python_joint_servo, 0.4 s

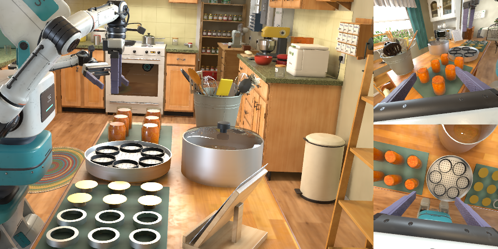R joints 143 0 -103 68 143 -101 66, 370 38 272, 0 0 -100, 0 -100 0, 128. L joints 84 122 -75 95 -19 79 -75, 325 484 199, 63 -70 -34, -74 -67 0, 128. Torso joints 301. Camera 496 -1515 561, 8 96 -26, 100 -7 5
right.servo_j([2.492, 0.008, -1.794, 1.179, 2.496, -1.758, 1.149])
right.gripper.move(0.128)
left.servo_j([1.466, 2.121, -1.309, 1.650, -0.327, 1.374, -1.315])
left.gripper.move(0.128)
torso.move(0.301)

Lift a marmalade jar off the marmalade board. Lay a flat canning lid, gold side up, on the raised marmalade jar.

right.servo_j([2.481, 0.243, -1.791, 1.519, 2.440, -1.661, 1.081])
right.gripper.move(0.092)
left.servo_j([1.505, 2.134, -1.538, 1.676, -0.320, 1.302, -1.500])
left.gripper.move(0.111)
